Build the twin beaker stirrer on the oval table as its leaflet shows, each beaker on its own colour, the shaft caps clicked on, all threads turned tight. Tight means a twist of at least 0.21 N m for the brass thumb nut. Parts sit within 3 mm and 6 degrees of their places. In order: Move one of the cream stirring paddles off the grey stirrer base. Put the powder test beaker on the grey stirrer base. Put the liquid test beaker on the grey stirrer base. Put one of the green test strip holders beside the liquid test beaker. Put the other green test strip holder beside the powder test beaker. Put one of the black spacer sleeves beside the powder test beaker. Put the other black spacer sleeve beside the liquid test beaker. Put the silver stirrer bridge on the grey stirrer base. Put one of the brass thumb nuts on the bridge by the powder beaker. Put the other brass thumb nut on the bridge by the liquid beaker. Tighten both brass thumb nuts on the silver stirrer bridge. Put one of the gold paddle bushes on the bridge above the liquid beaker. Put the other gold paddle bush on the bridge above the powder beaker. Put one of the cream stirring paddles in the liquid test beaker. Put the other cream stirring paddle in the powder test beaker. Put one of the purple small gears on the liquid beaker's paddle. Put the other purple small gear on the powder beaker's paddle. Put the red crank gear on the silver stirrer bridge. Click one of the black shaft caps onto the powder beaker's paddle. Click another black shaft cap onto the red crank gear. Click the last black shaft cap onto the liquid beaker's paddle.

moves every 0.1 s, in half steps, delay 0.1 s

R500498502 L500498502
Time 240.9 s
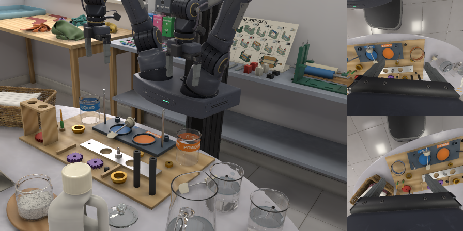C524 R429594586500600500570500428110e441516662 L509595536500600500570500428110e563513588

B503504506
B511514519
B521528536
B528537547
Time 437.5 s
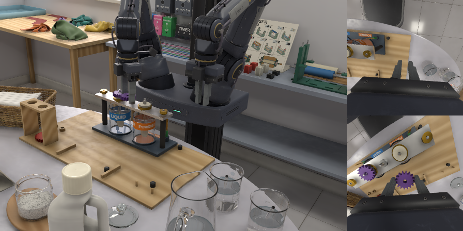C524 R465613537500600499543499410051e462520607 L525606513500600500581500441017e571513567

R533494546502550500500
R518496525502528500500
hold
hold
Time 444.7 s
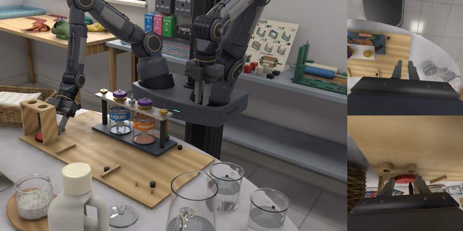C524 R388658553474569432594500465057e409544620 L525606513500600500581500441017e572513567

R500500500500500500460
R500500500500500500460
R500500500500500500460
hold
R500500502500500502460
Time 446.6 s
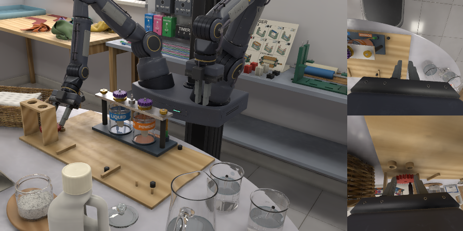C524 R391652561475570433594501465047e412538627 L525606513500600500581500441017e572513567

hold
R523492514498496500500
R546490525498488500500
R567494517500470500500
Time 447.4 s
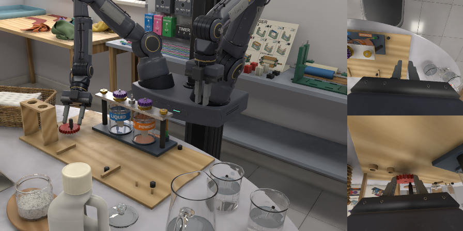C524 R409654562500569428600501500047e407540634 L524606513500600500581500441017e571513567

R518530495
R506520500
hold
hold
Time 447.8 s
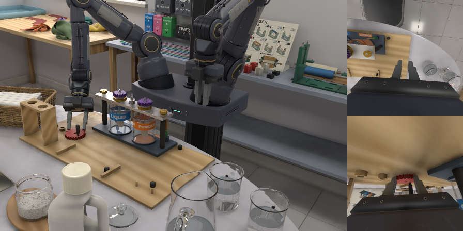C524 R411658561504569428600500506047e405545632 L524606513500600500581500441017e572513567

R502498502500498500500
hold
hold
R500500500500502500514
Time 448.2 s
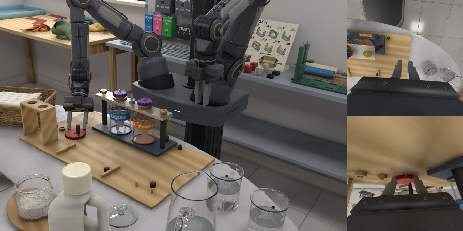C524 R411658561505569428600500507047e405545633 L524606513500600500581500441017e572513567

hold
hold
hold
R500496506
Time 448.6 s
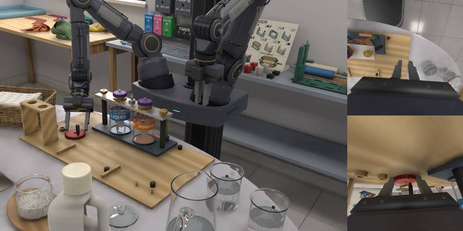C524 R411658561504569428600500506061e405545632 L524606513500600500581500441017e572513567

R500482524
R495470542502500502506
R471478538517508507500
R447488516533516512511
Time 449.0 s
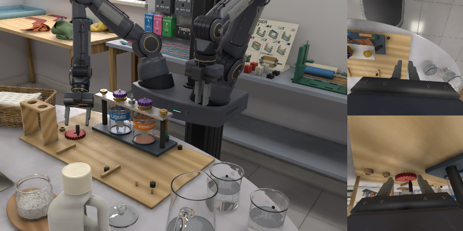C524 R408654568501573431600502504067e408539638 L524606513500600499581500441017e572513567

R445476482545524511500 L502500500
R459450459551528506507
R498430450546526499500
R533424456537522491505
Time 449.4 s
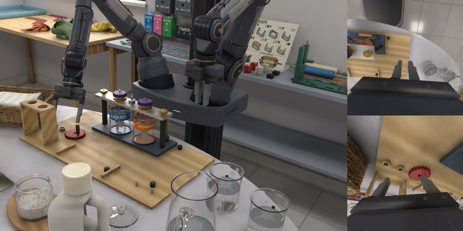C524 R401646561488591459599508488085e417531632 L525606513500600500581500441017e572513567

R555434462529516486500
R562456470521510484500
R543504483511504489500e494514476
R518542495e482524471
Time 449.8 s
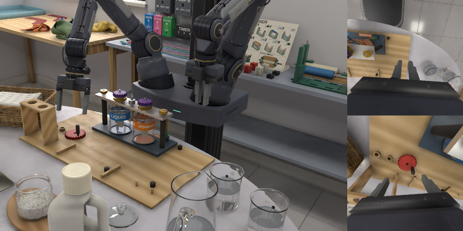C524 R411636555493596474598502481090e420529630 L525606513500600500581500441017e572513567

R502542502e484520479
Re495506490
hold
hold
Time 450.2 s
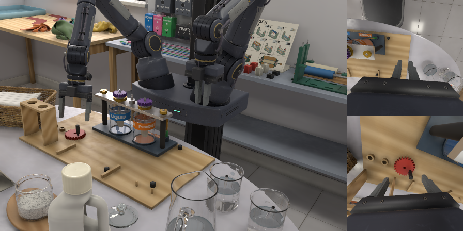C524 R412643555494597475598501481090e418532626 L525606513500600500581500441017e572513567

R498522500500500498500
R498544500500502498500
R498556500
R500554500
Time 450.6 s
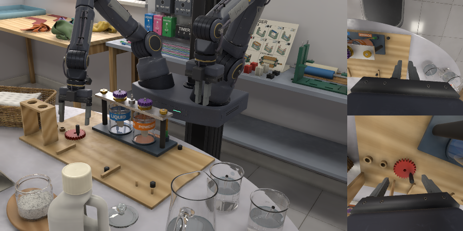C524 R411651554495597475598500480090e416535621 L525606513500600500581500441017e572513567

R500552502
R502546502
R502528500
R500508500
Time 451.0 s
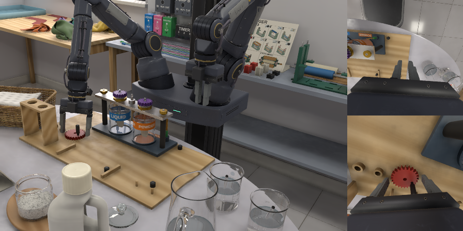C524 R411660554495597475598500480090e415540615 L525606513500600500581500441017e572513567

hold
R500498502500500500460
R500500502500500500460
R500500502498500500460
R500498502498500500460
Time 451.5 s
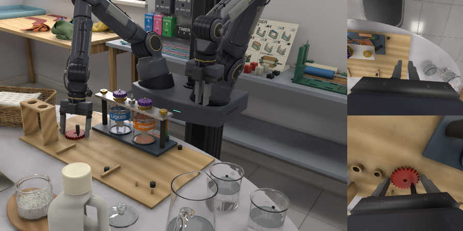C524 R411660554495597475598500480076e415540615 L525606513500600500581500441017e572513567

R500498502500500500460
R500498502500500500490
R502498502500500500490
R502498502500500500490
hold
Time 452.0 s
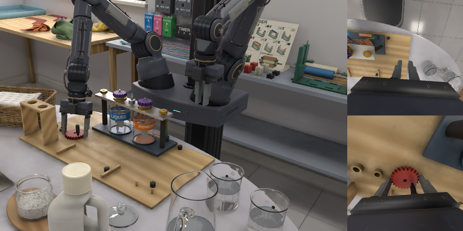C524 R411660554495597475598500480076e415540615 L525606513500600500581500441017e572513567

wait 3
R508468501500494500500
R516436501500486500500
R530406500500476500500
R544388499500466500500
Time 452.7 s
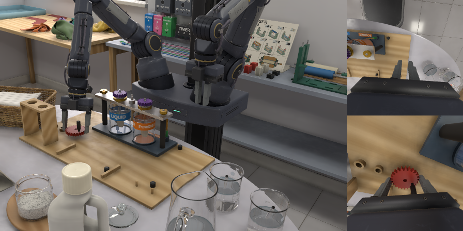C524 R413652554496597474599500487076e416535623 L525606513500600500581500441017e572513567

R550378498500460500500
R552378500500458500500
R556382500500456498500
R562390500500450498500
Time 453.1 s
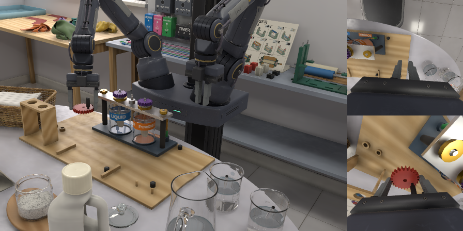C524 R424627554503597474599501515076e421526636 L525606513500600500581500441017e572513567

R578408498500438500500
R592436499500428500500
R596466499500424500500e487512487
R596488501500422498500
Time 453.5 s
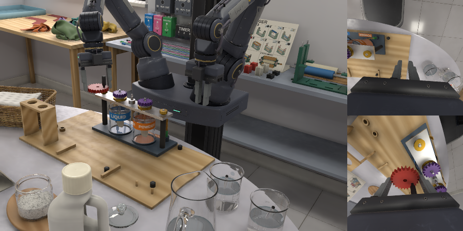C524 R438611554512597477586501551076e423524639 L525606513500600500581500441017e572513567

R594500503500422498500
R598500503500422500500
R594502503500424500500
R590502504500428500500
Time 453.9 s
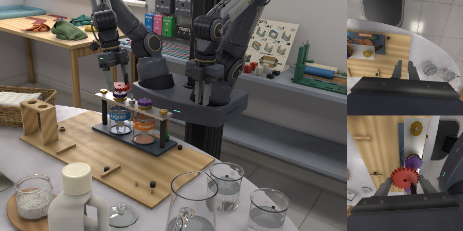C524 R460610554523597489539501592076e419530629 L525606513500600500581500441017e572513567

R574502503500438500500
R558502502500452500500
R532500502500474498500
hold
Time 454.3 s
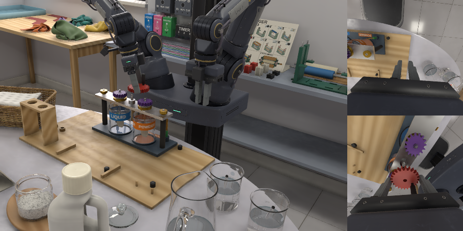C524 R474611555526597500499500600076e419534619 L525606513500600500581500441017e572513567

hold
R500500502
R498500502
R484504501
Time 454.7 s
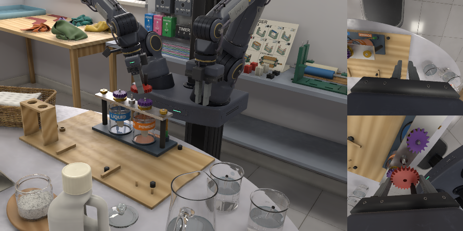C524 R475611555526596500498500600076e419534619 L525606513500600500581500441017e572513567

R466508502
R458510503500498502500
R460510503
R476510502
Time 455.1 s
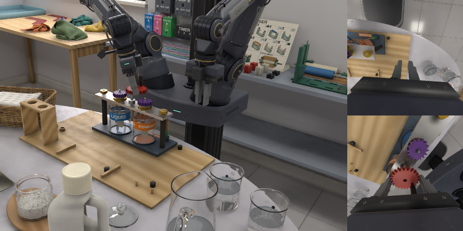C524 R468613555526597501497500600076e417535621 L525606513500600500581500441017e572513567

R492508501
R500508502
R502510502
R500512502
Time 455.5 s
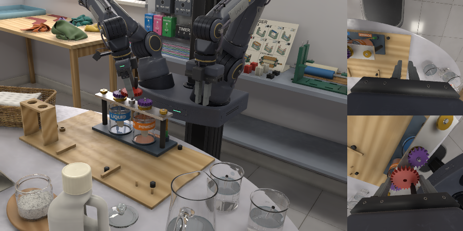C524 R466615555525597501497500600076e416536621 L525606513500600500581500441017e572513567

R500512502
R500512502
R500510502
hold
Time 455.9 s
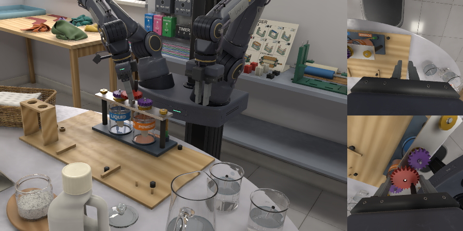C524 R466618555526597501497500600076e416537620 L525606513500600500581500441017e572513567

hold
hold
R500508502
R500516502
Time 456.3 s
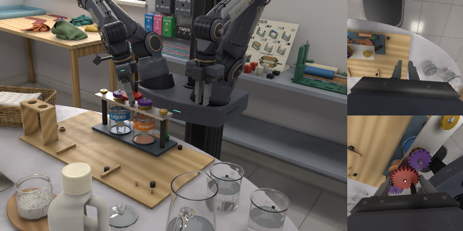C524 R466619555526597501497500600076e416537620 L525606513500600500581500441017e572513567

R500512502
hold
hold
R500500502498500500510
R500500502498500500509
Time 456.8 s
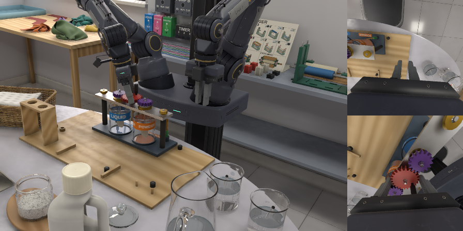C524 R466621555526597500497500600076e415538619 L525606513500600500581500441017e572513567

hold
hold
hold
hold
R500486502 L491510493
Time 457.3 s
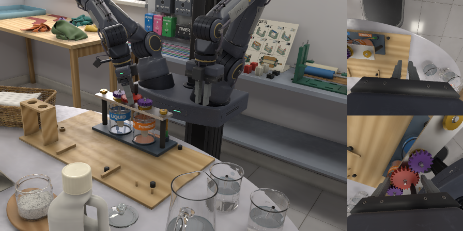C524 R466621555526597500497501600085e415537619 L525606513500600500581500441017e572513567

R500466502e501494510 L474532478
R490456507500514502500 L457556461500500500504
R477466516502538504500 L444574448
R464478525502558506500 L436582440500500500507
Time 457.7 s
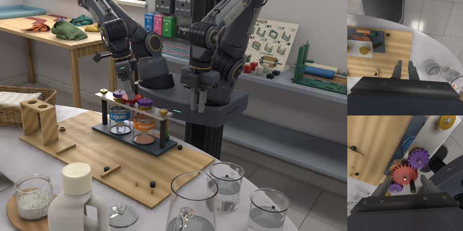C524 R465615555525597498504501600085e417533625 L519614507500600500581500441017e561516555

R456486531503568508500 L433588437
R452490533503570508500 L433586439498500502504
R454490533503572508500 L433584439498500502500
R452488533505574508500 L431586437498500500503
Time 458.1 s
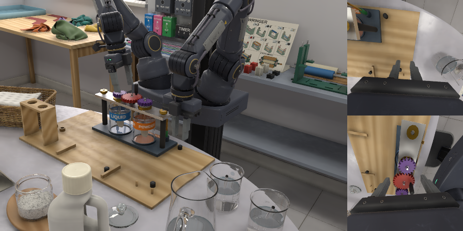C524 R455612561517598490550501586085e424524638 L505632494500600500581500441026e544527538

R452490535506574506500 L433588437
R452490535508574505500 L440578444
R452490535508572503500 L453562455
R453488537508574503500 L468540470
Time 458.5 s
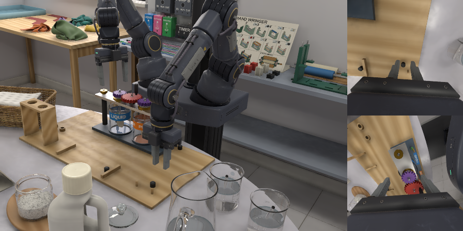C524 R446610567507599488584500554085e429520645 L493648483501600500581500441029e533539528

R453490539508574503500 L485518485
R457490537508572501500
R457490537508572499500
R455490537508574499500
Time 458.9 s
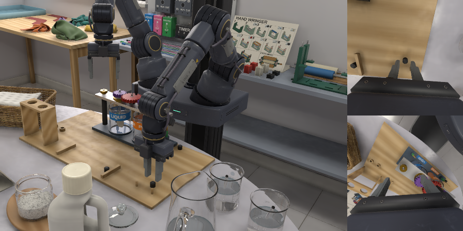C524 R435608575500600492600500497085e436516652 L489653478500600500581500441029e529545524

R457490537510572497500 L500498502
R460490533508566497500
R470492526506552498500
R481494519504534498500
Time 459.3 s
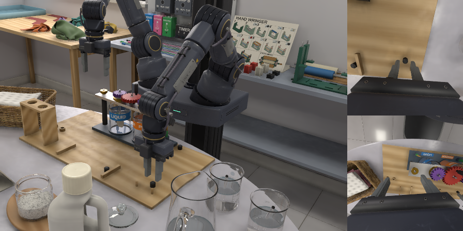C524 R427606581499600498589500454085e437516654 L489653478500600500581500441029e529545524

hold
hold
hold
hold
hold
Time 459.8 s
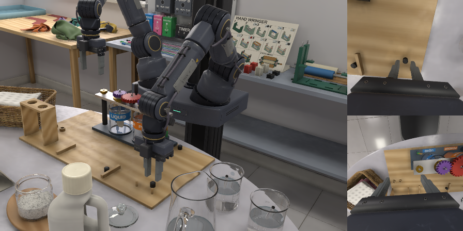C524 R425606584500600500581500441085e438516655 L489653478500600500581500441029e529545524

hold
R502500502
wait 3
L500512500
L500526498500500502500
L502534500
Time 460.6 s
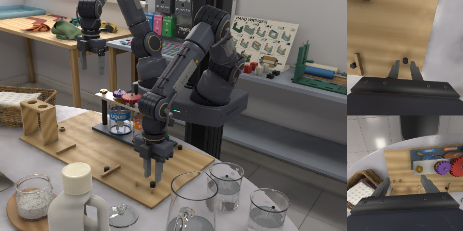C524 R425606584500600500581500441085e438516655 L489656478500600500581500441029e528546524

L502530500
L502518502
hold
L500498500500500500500
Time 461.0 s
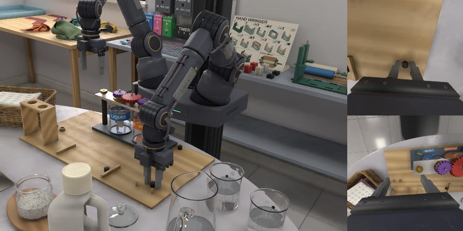C524 R425606584500600500581500441085e438516655 L489660478500600500581500441029e528549522

L500498500500500500471
hold
hold
hold
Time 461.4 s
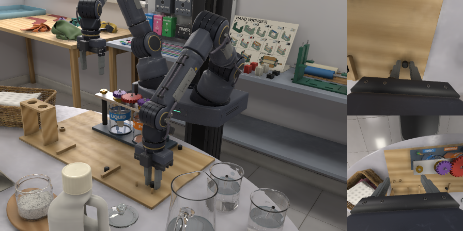C524 R425606584500600500581500441085e438516655 L489660478500600500581500441016e528549522

hold
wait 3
L499470510
L497438520
L495410536
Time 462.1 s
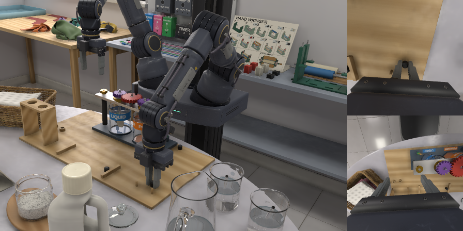C524 R425606583500600500581500441085e438516655 L489657479499600500581500441016e529545525

L493394549
L492390555
L492386559
L491392569
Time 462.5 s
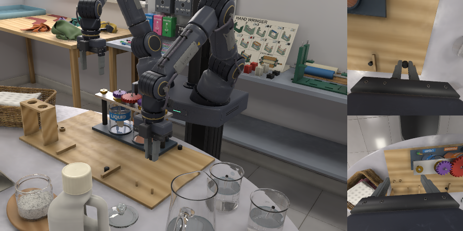C524 R425606584500600500581500441085e438516655 L487635489499600499581500441016e534530536

L487404577
L485424595
L482446608
L480466620
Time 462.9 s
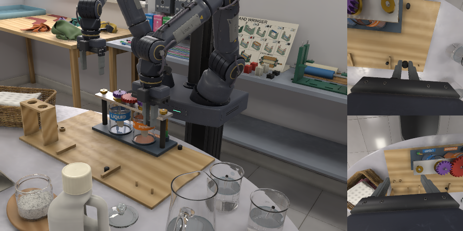C524 R425606584500600500581500441085e438516654 L484619503499600499581500441016e539522546

L481480624
L479486626
L479486622
L485488599
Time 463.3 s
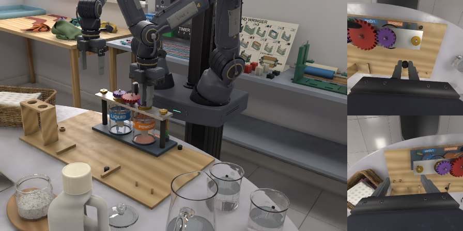C524 R425606584500600500581500441085e438516654 L479613531500600499581500441016e542515558

L489492575
L495496540
hold
L502498502
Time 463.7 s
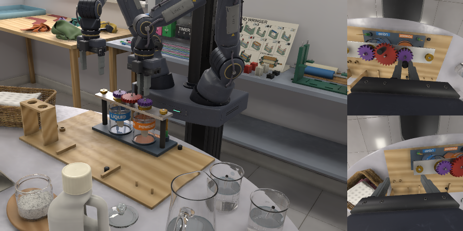C524 R425606584500600500581500441085e438516654 L476612544500600500581500441016e543514561

hold
hold
hold
L507510508
L511518511
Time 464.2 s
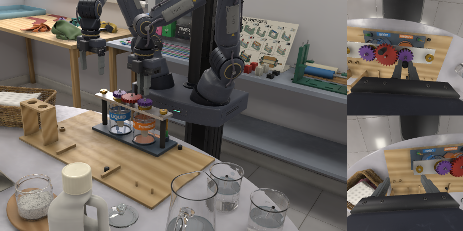C524 R425606584500600500581500441085e438516654 L477612545500600500581500441016e543514561

L509518509
L504510504
L502508502
L502508502
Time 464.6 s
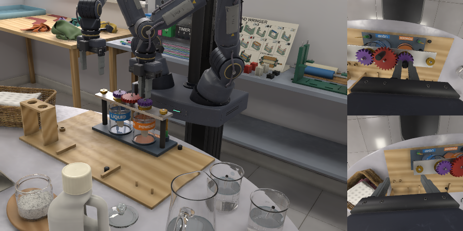C524 R425606584500600500581500441085e438516654 L478615546500600500581500441016e542514561

L500508502
hold
L502502500
hold
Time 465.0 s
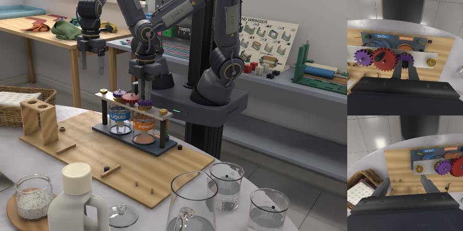C524 R425606584500600500581500441085e438516654 L478617546500600500581500441016e541514561

hold
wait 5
L502508500
L502516502
L504514502
